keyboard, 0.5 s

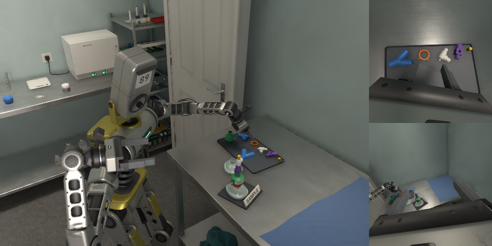R -125 515 723, 96 8 26, 26 -7 -96, 110. L 328 888 1379, 55 83 11, 20 0 -98, 55. Base. Camera 981, -1 51 86, 100 3 0

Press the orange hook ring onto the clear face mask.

L> d21 f17 w23 q3
